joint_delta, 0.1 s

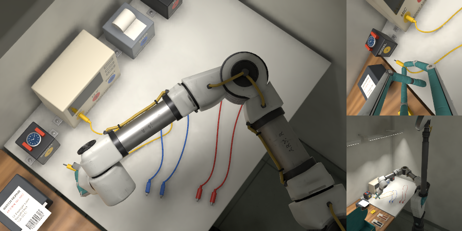R joints 101 32 -99 100 -114 72 71, 641 -38 906, 50 3 -86, -86 -5 -50, 33, tips 0 54 154, 7 1 198, -7 3 198. Torso joints 303. Base. Camera 289 23 2263, 16 -23 -96, -82 -57 0

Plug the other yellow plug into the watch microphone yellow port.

R493447502447486545589502t500499500i485501495m515497494 B500500500
